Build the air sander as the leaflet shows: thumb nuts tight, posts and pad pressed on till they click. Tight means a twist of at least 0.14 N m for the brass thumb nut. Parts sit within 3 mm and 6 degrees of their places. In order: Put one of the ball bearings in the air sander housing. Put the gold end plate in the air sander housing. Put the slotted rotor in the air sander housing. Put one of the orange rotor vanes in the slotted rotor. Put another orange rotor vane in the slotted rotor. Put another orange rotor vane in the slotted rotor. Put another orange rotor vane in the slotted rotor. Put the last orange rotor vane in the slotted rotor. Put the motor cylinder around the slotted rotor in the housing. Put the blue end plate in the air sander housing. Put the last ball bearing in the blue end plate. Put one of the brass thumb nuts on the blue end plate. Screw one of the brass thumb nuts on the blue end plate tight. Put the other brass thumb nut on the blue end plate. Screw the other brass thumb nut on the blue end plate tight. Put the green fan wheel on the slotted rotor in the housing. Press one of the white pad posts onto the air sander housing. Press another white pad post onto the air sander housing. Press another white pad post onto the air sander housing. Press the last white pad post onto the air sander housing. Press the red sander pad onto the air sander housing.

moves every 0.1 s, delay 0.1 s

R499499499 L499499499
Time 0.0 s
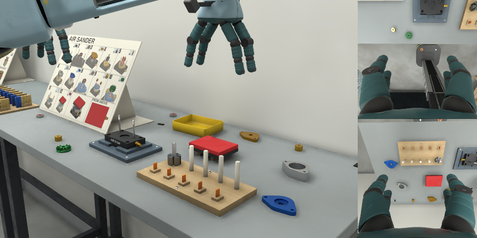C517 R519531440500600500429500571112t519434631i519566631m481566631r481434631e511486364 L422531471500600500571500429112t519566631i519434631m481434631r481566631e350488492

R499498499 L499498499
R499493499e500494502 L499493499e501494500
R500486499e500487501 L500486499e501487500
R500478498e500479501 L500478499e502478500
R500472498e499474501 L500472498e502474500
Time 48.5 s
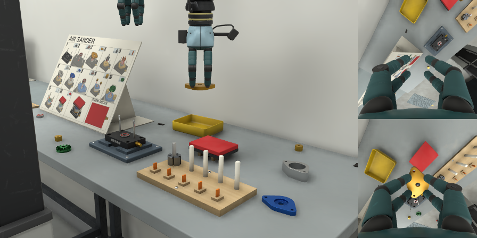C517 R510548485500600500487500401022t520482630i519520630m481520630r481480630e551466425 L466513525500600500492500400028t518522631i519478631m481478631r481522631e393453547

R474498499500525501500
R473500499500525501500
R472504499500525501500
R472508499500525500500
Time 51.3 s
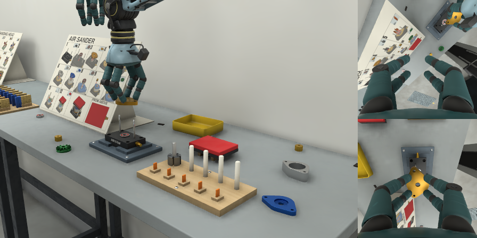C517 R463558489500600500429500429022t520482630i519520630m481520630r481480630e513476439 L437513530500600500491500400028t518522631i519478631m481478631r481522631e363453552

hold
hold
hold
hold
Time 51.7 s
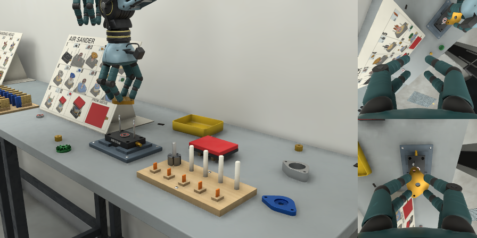C517 R463558489500600500429500429022t520482630i519520630m481520630r481480630e513476439 L436513530500600500491500400028t518522631i519478631m481478631r481522631e363453552

hold
hold
R498505500
R499512501
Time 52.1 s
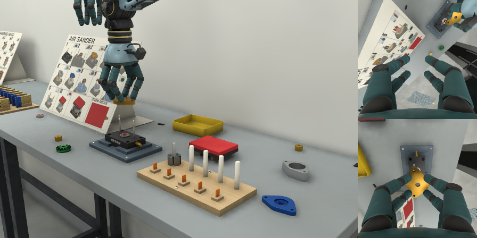C517 R462559489500600500429500429022t520482630i519520630m481520630r481480630e513476439 L436513530500600500491500400028t518522631i519478631m481478631r481522631e363453552

R500519500
R500521499
R500518499
R499513498
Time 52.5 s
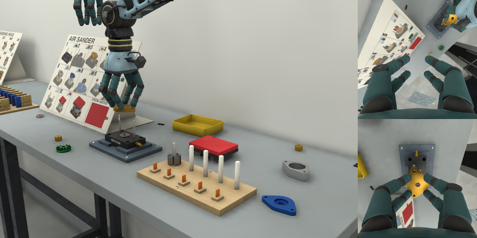C517 R462565490500600500429500429022t520482630i519520630m481520630r481480630e511479440 L436513530500600500491500400028t518522631i519478631m481478631r481522631e363453552

hold
R500503498
hold
hold
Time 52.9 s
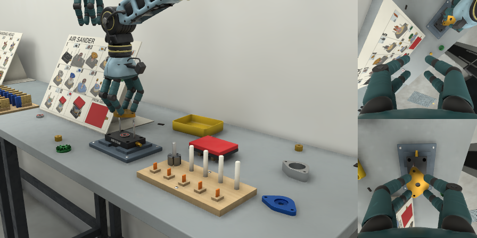C517 R462567490500600500429500429022t520482630i519520630m481520630r481480630e511480440 L436513530500600500491500400028t518522631i519478631m481478631r481522631e363453552

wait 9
R500499498
hold
hold
R500499499500499499500
R501500499500497499500
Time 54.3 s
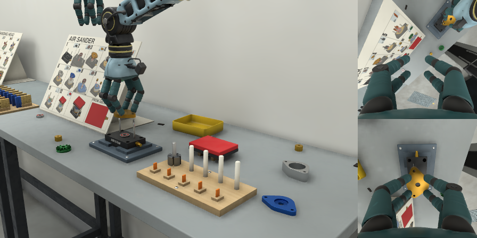C517 R463567490500600500429500429022t520482630i519520630m481520630r481480630e511480440 L436513530500600500491500400028t518522631i519478631m481478631r481522631e363453552

R501500500499497499500
R501501499
R500502499
R500504498
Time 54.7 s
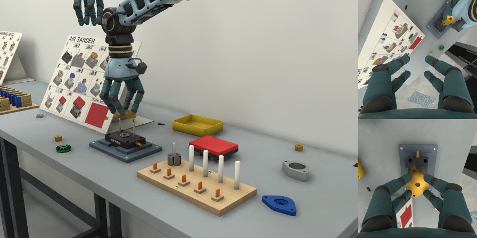C517 R463568490501600499431500427022t520482630i519520630m481520630r481480630e511481440 L436513530500600500491500400028t518522631i519478631m481478631r481522631e363453552

R500506498
R500506498
R500507499
R500507499
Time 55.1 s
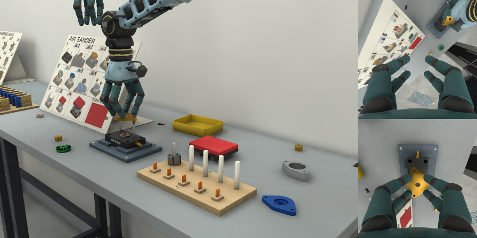C517 R463570490501600499431500427022t520482630i519520630m481520630r481480630e510482440 L436513530500600500491500400028t518522631i519478631m481478631r481522631e363453552

R500507499
R500506498
R500506498
R500506498
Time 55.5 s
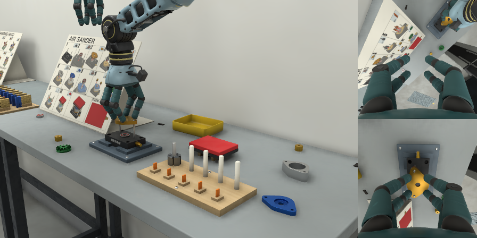C517 R463572490501600499431500427022t520482630i519520630m481520630r481480630e509483441 L436513530500600500491500400028t518522631i519478631m481478631r481522631e363453552

R500507499
R500507499
R500507499
R500507498
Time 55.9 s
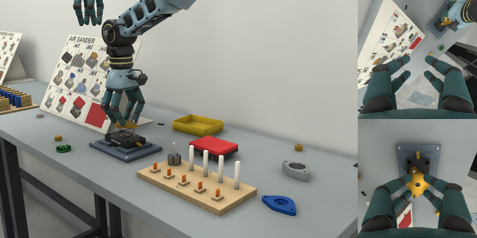C517 R463575490501600499431500427022t520482630i519520630m481520630r481480630e509485441 L436513530500600500491500400028t518522631i519478631m481478631r481522631e363453552

R500507498
R500506498
R500506498
R500506499
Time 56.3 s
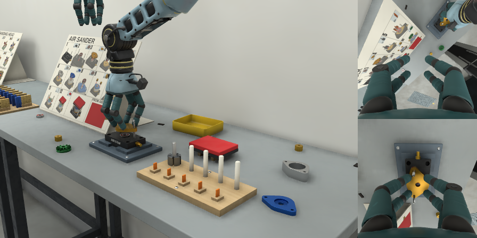C517 R463577490501600499431500427022t520482630i519520630m481520630r481480630e508486441 L436513530500600500491500400028t518522631i519478631m481478631r481522631e363453552

R500507499
R500507499
R500507498
R500506498
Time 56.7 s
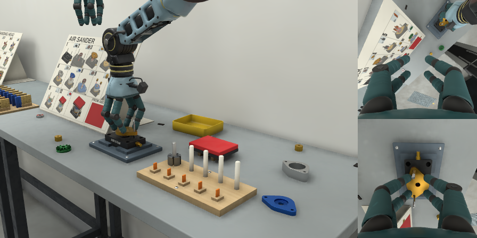C517 R463580490501600499431500427022t520482630i519520630m481520630r481480630e507487441 L436513530500600500491500400028t518522631i519478631m481478631r481522631e363453552

R500505498
R500504499
R500499498
hold
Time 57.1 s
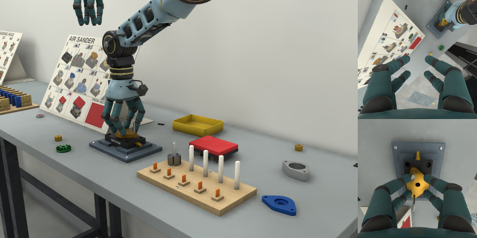C517 R463581490501600499431500427022t520482630i519520630m481520630r481480630e507488441 L436513530500600500491500400028t518522631i519478631m481478631r481522631e363453552

hold
hold
R500499499
hold
hold
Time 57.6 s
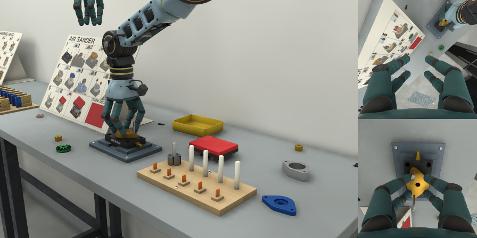C517 R463581490501600499431500427022t520482630i519520630m481520630r481480630e507488441 L436513530500600500491500400028t518522631i519478631m481478631r481522631e363453552

R501499499
R501499500
R500500500501499500500
R499500499
R499500498501500500500
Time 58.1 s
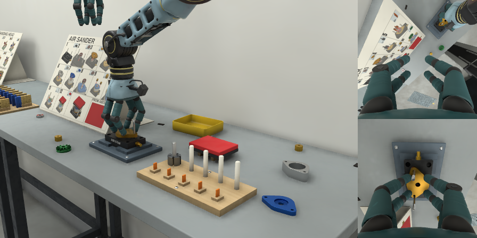C517 R463581490501600500432500427022t520482630i519520630m481520630r481480630e507488441 L436513530500600500491500400028t518522631i519478631m481478631r481522631e363453552

R500499497500502500500
R501499497500501500500
R501499498500499500500
hold
